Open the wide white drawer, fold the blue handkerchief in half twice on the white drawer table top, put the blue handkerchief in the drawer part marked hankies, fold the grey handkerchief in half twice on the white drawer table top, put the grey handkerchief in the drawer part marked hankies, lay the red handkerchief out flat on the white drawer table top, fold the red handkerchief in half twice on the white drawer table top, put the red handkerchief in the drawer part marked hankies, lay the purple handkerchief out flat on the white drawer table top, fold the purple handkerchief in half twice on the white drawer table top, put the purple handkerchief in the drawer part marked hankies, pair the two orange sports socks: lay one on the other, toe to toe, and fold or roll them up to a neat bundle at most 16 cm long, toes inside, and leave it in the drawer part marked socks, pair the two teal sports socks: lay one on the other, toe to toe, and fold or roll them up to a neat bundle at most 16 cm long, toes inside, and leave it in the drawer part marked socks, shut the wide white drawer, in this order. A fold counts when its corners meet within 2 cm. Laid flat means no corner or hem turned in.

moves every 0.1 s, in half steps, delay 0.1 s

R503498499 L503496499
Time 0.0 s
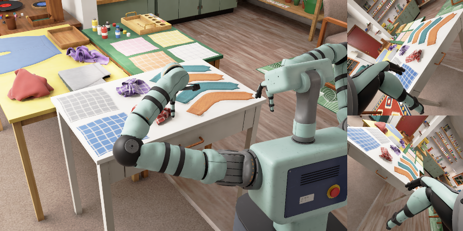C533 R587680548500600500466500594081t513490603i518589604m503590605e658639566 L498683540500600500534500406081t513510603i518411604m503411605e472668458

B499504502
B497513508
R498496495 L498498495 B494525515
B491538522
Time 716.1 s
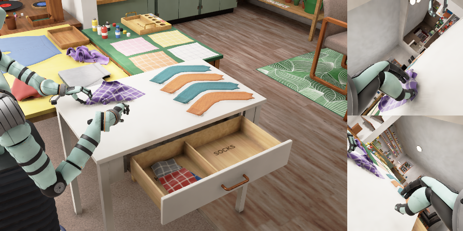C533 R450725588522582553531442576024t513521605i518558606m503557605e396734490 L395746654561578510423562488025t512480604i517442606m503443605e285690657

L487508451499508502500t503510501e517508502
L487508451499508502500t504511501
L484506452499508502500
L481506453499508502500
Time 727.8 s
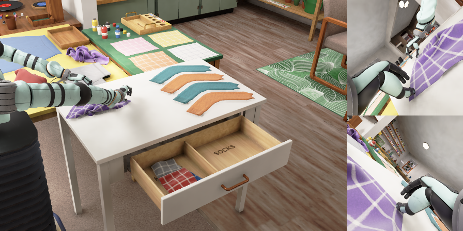C533 R444748666520583552532445577019t513525604i518558606m503557605e408685563 L390747683550586498414550503022t513478605i517443605m503443605e279691679

hold
Rt499493502
Rt499492502
Rt498491502
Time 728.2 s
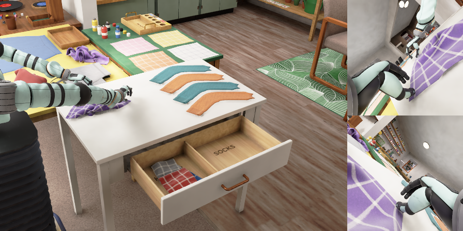C533 R444748666520584551532445577019t514526604i518558606m503557605e408685563 L390747683550586498414550503023t513479604i517443605m503443605e279691679

hold
R483492485t498490502
R479496479501500498500t498489502e499524488 L495504493
R477492475e511528474 L493504487499502502500
R473488469498500499500t498485502e518516473 L491506482t500509501
R472492462497498501500t498484502 L491506478499502502500
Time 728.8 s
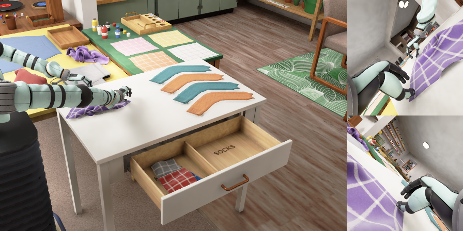C533 R443748663521584550533446577017t513527604i518558606m503557605e413685558 L389747682550587498413550504024t512479604i517443605m503443605e278690680

R472494462497496501500t498484501 L489506477501502503500
R474498462t499484501 L487506476501502503500
R474500462497498501500 L488506479499502502500t502509502
R474502462497496501500t500486501 L489506477498502504500t503509502
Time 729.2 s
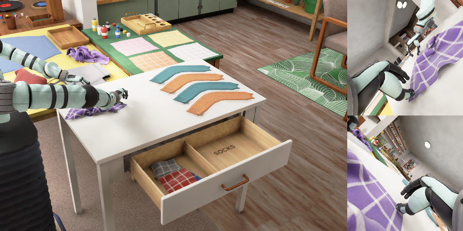C533 R439747657520585549532447579022t511523604i518558606m503557605e418681553 L387747679548587498413549505023t511479604i517443605m503443605e277687680

R476504463497496501500 L489506477498502504500
R477506462497498501500t501487501 L489506477499502502500t504509501
R477506462496498500500 L489506477499502502500
R476506463496496500500t501487501 L490506475499504502500t505509501
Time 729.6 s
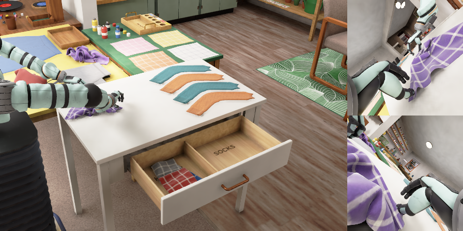C533 R435747649519586547531449580023t511522604i518558606m503557605e422677548 L385747675547588497412547506023t511478605i517443605m503443605e277685681

R476506463497496501500 L489506477501504503500
R477506462496498503500t502487501 L489506477
R478506460496496503500 L490506475499502502500
R477506462497496501500 L490506475498502504500
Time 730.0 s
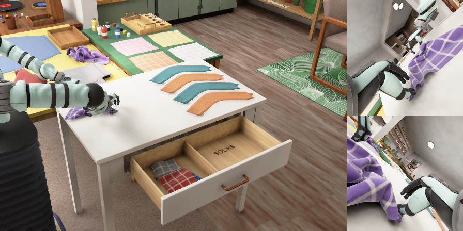C533 R430747642518588545530452582024t512521604i518558606m503557605e425674544 L383747670546589496411546508023t513479605i517443605m503443605e277682682

R477506462497496501500 L489506477499502502500
R478506462497496501500 L489506477499504502500
R477508462497496501500 L489506477
R478508460497496501500t500489501 L490506475499502502500t502508501
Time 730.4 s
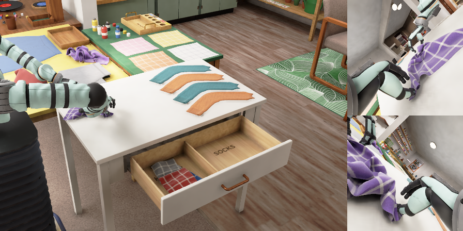C533 R426747635516588544528453584025t513520604i518558606m503557605e428672539 L381747666544590495411544510024t513479605i517443605m503443605e277680683

R478508460496496503500 L492506476499504502500
R477506462496496503500 L492506476
R477506462497496501500 L489506477500502500500t502507501
R477506462497496501500t500489502 L489506477502502501500
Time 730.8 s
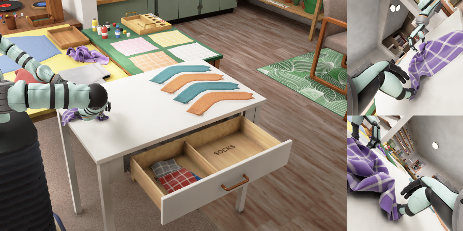C533 R422747627514590542526456586024t513520604i518558606m503557605e430670534 L380747662543590494411543512024t513479605i517443605m503443605e278679683

R478508460497496501500t500490502 L489506477501504503500
R477508462497496501500 L491506478t501507501
R477508462497498501500 L492506476499502502500
R477508462497498501500 L492506476
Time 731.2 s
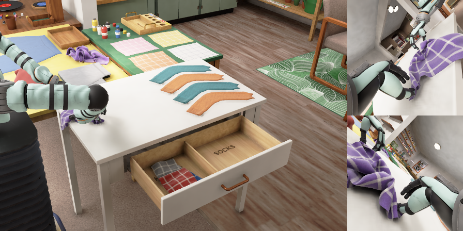C533 R417747619512590541524457587023t513522605i518558606m503557605e431669529 L378747657542591494410542514024t513479605i517443605m503443605e278677683

R477508462t500489501 L490506475500502500500
R475508461 L490506475500504500500
R475508461500498500500 L492506476
R475508461t500488500 L492506476499502502500t502506500e525504504
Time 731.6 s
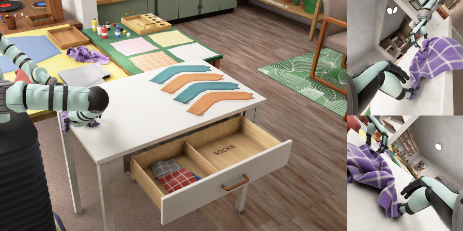C533 R413747612512591540523458588023t513522605i518558606m503557605e432669526 L376747653541591493411542516024t513479605i517443605m503443605e278677683

R475508461497498501500 L490506475499502502500e525504504
R477506462 L492506476e523508503
R474506462 L492506476500502500500t501505501
R474506462500498500500 L492504476500504500500
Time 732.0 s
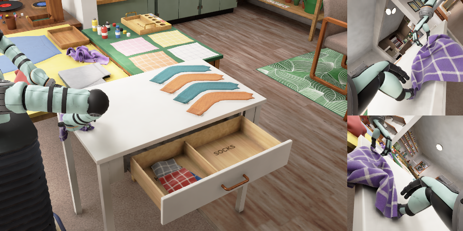C533 R408747605511591540522459589024t512521604i518558606m503557605e433669521 L375747648541591492410541517024t513479604i517443605m503443605e280677684

R475508461 L493504474
R474508462499498502500 L492506476499502502500
R479506470 L494506481t502504501
R484506479t501491502 L496506485
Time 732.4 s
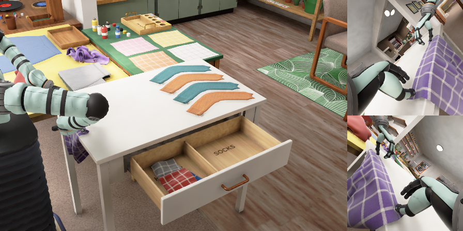C533 R404747598510591540521459589024t512520604i518558606m503557605e433670517 L374747644540591492411541519024t512479604i517443605m503443605e281677684

R489506486 L496506489500502500500
Lt502504501
Rt501491501
hold
